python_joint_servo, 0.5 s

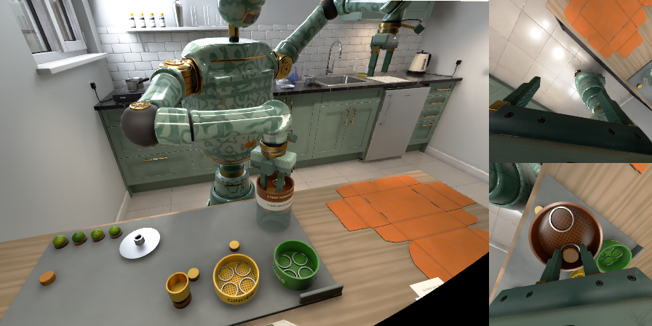R joints 87 43 -88 110 -132 106 -77, 443 -180 978, 1 1 -100, 94 34 1, 34. L joints -9 135 18 96 164 -101 49, 424 392 1232, 0 0 -100, 0 -100 0, 110. Torso joints 358. Base. Camera 781 -557 1366, -66 55 -51, 64 77 -2
right.servo_j([1.515, 0.758, -1.534, 1.925, -2.299, 1.856, -1.342])
right.gripper.move(0.034)
left.servo_j([-0.149, 2.353, 0.315, 1.681, 2.862, -1.771, 0.851])
left.gripper.move(0.110)
torso.move(0.358)
base.move(0.000, 0.000, 0.000)

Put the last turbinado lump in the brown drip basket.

right.servo_j([1.592, 0.802, -1.515, 1.967, -2.251, 1.921, -1.371])
right.gripper.move(0.041)
left.servo_j([-0.148, 2.354, 0.315, 1.682, 2.863, -1.770, 0.852])
